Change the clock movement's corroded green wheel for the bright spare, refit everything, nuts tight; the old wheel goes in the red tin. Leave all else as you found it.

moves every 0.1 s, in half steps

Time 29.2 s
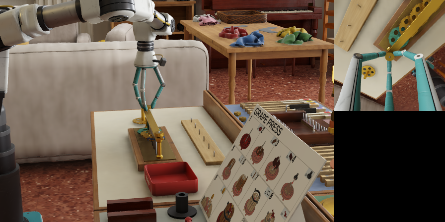C515 R481626731500600500408500460022t500483699i515510699m485508699e463527648

R498496499500346500500
R498496499501346498500
R498496499501346498500t500508498i490491496m513497496e501514492
R500496500500346500500t500509498i489490496m514497496
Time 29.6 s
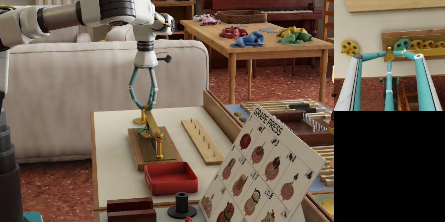C515 R481626731500600500468500405022t500483699i515509699m485508699e464530647

R499496502500346500500t500510497i487489495m516496495
R499496502500348500500t500511497
R499496502500348500500e501516492
R500496500500348500500t500510497
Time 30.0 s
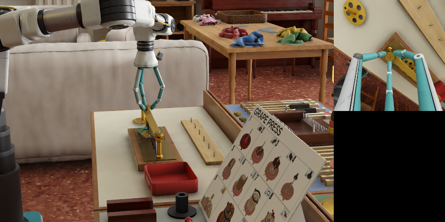C515 R481626731499600500547500412022t500483699i515509699m485509699e464532646

R499496502500346500500
R499496502500346500500e501514496
R499496502500346500500
R499496502502348501500
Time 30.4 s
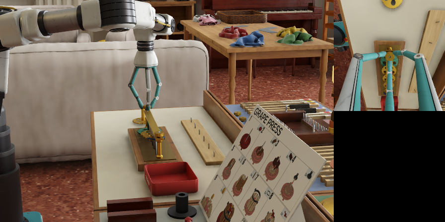C515 R481626731500600499597500475022t500483699i516508699m486509699e464534646

R499498504502348501500e500512494
R499498504502348501500
R499498504500346500500i485491494
R499498504500354500500
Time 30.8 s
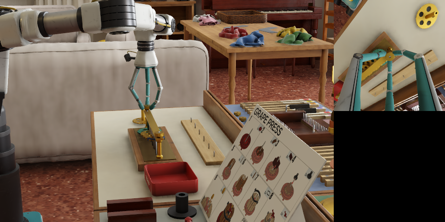C515 R481626731500600500584500554022t500483699i516508700m487509699e464536645

R497498503500392500500
hold
R497496503i484492494m513494495
Rt500509498i485493495m512495496
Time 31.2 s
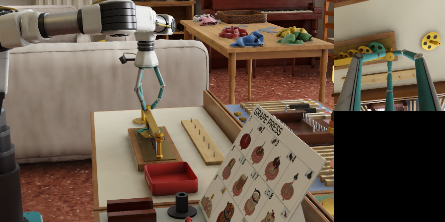C515 R481626731500600500551500586022t500483699i516509700m487509699e464538645

Rt500510497i484492494m514494495
Rt500506499i488494496m510497497
Rt500505499i490495497m508498498
R497498503501502498500t500502499i497498499m503499499
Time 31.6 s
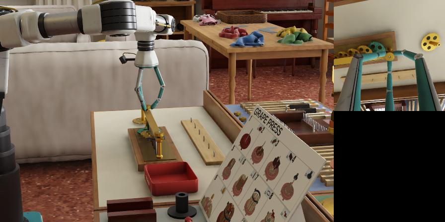C515 R481626731500600500550500586022t500483700i516509700m486509699e465538645

R497498503501506498500t500500499i501500500m500501500e499494502
R497498503500510500500t500499500i501501500m499501500
R497496503500518500500t500499500i502501500m499501500
R497498503500554500500t500498500i502501500m499501500
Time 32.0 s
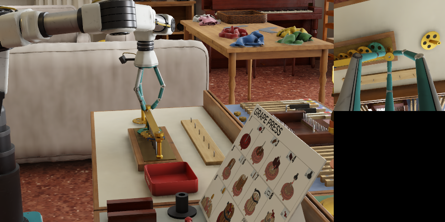C515 R481626731500600500554500584026t500480700i518510700m484510700e464537646

R497498501500592500500t500496500i503502500m497502500
R497498501500624500500t500496500m497502500
R497498501500638500500t500498500e499492502
R498498499500644500500
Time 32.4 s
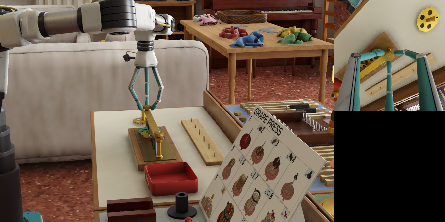C515 R481626731500600500591500542034t500476700i520512700m481512700e464536646

R497496501500646500500m499500500
R497498501500646500500
R497498501500646500500e498490499
R497498501500646500500
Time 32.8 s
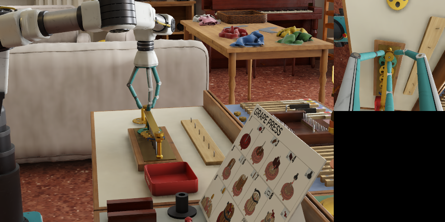C515 R481626731500600500594500466034t500476700i521512700m480512700e464534646

R497496501500646500500
R497496501500648500500e499488504
R498498499500648500500
R497498501498648499500
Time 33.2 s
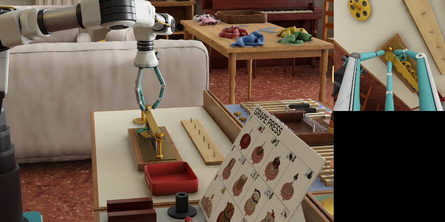C515 R481626731500600500542501409034t500476700i521512700m480512700e464532646

R497498501498646499500
R497498501500646500500e499488504
R497498501500646500500
R497498501500646500500
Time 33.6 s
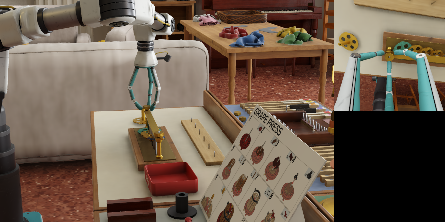C515 R481626731500600500465500406034t500476700i521512700m480512700e464530647

R497498501500646500500e498484506
R499498502500648500500
R497496501500648500500
R497498501500648500500
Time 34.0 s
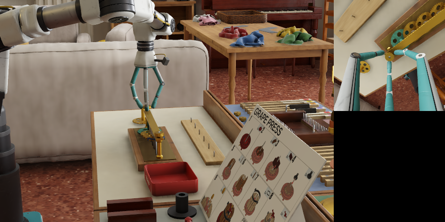C515 R481626731500600501409500459034t500476700i521512700m480512700e463527647

R497496501498646499500e497482507
R497498501498646499500
R497498501500646500500
R497498501500648500500e497482507
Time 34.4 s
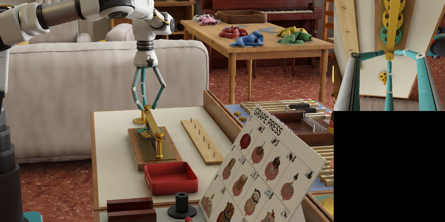C515 R481626731500600500407500536034t500476700i521512700m480512700e463524649

R498498499500640500500t500503500i497498500m503498500
R499496502500606500500t500505500i495497500m505497500
R497498501500566500500t500505500
R497496501500528500500t500505500i495497500m505497500
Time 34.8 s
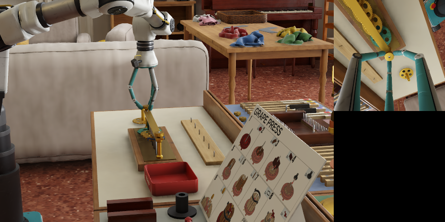C515 R481626731500600500446500584026t500480700i517509700m484509700e462522650

R497498501500500500500t500501500i499500500m505497500
R497498501500454500500t500503499i496498499m503498499
R497498501500410500500t500507497i491495496m508495496e503516493
R497498501500376500500t500510497i488494496m510494496
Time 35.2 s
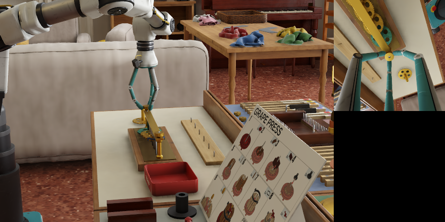C515 R481626731500600500434500575023t500482699i516509700m485509700e462522649

R499496502500360500500t500508497i489494496
R497496501500354500500t500509498i488493496m512493496
R497496501500352500500t500510497i487493495m513493495e504520495
R497496501501350498500t500511497i485492495m515492495
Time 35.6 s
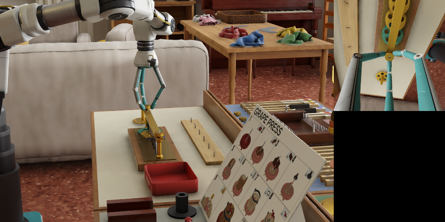C515 R481626731500600500400500508022t500483699i515508699m485509700e463526648

R497498501501350498500
R497498501500350500500
R497498501500350500500m514491494e503522493
R499496504500350500500
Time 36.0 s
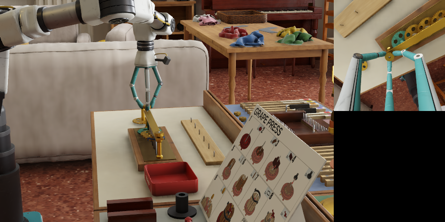C515 R481626731500600500425500433022t500483699i515508699m485509700e463529647

R497496501500350500500
R497496501500350500500e502516494
R497498501500350500500
R497498501500350500500
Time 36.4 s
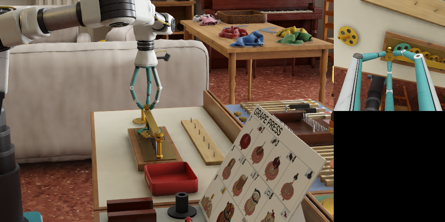C515 R481625731500600500497500400022t500483699i515508699m485509699e464531647

R497496501500350500500e501514496
R497496501500352500500
R497496501500352500500
R497498501500350500500
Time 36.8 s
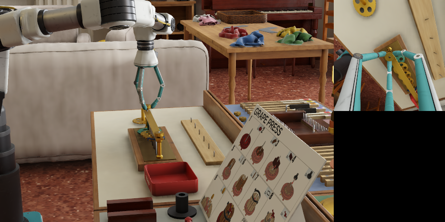C515 R481625731500600500570500428022t500483699i515508699m485509699e464533646

R497498501500350500500e500512494
R497496501502350501500
R497496501502358501500
R497496501500396500500
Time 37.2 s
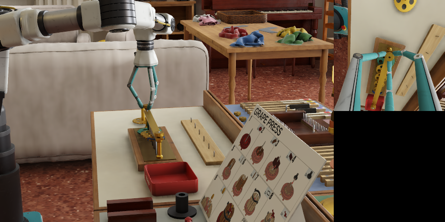C515 R481625731500600500600500500022t500483699i515508699m485509699e464535646

R499498502500438500500
hold
Rt500507498i489496496m510494496
hold
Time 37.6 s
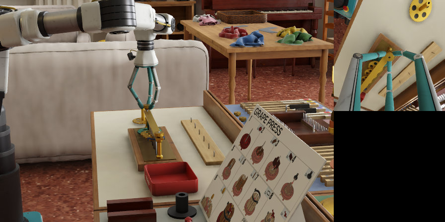C515 R481625731500600500596500527022t500483699i515509699m485509699e464536645

hold
R497494501t500507498i490495497m512494496
R497492501
R497488501
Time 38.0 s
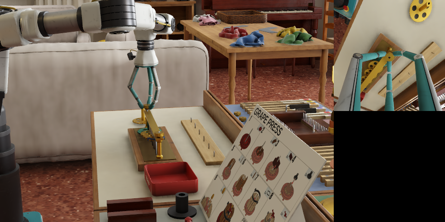C515 R481625731500600500596500527022t500483699i515509699m485509699e464536645

R497488501
hold
hold
hold
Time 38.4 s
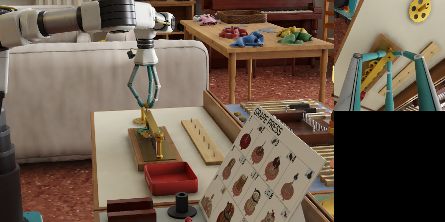C515 R481624731500600500596500527022t500483699i515509699m485509699e464535645

hold
R497486501
R497476501
R497464501
R497458503500504500500
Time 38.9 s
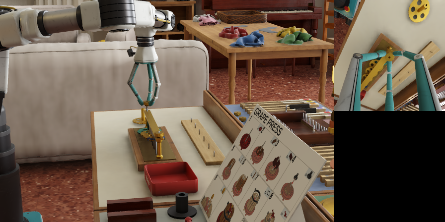C515 R481621731500600500596500527022t500483699i515509700m485509699e464534645

R493452506500514500500i490493496m513493496e496474500
R485450511500528500500t500508498i488492496m514493495
R471466525498548499500t500509497i486492495m515492494
R456488537498564499500t500510497m515491494
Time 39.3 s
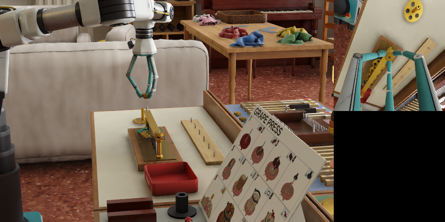C515 R480614732500600500599500515022t500483699i515508699m485509699e463530646

R446512546500580500500
R440526550500592500500
R440534550500600500500i485493494e509498544
R441536548500604500500
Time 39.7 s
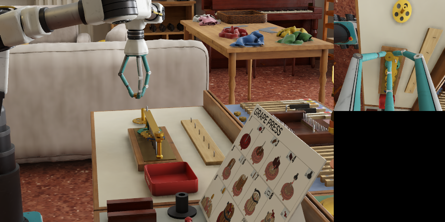C515 R471618740500600500595500469022t500483699i515508699m485509699e465529653

R443534547500608500500
R443534547500610500500
R444534545500610500500
R446534546500610500500e504500555
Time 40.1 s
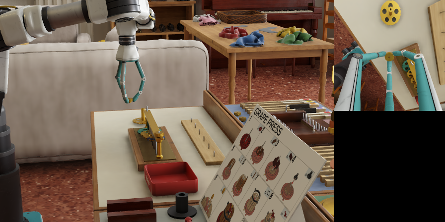C515 R463623747500600500562500422022t500483699i515508699m485509699e466529661

R445532543500610500500
R446532546500610500500
R444532545501610498500
R444534545501610498500
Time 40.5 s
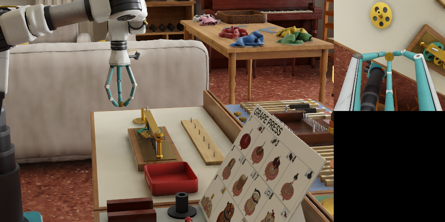C515 R455629754500600500508500400022t500483699i515508699m485509699e467528671

R443538547500608500500e498502561
R443542547500606500500
R449554543500604500500
R456566537500598500500
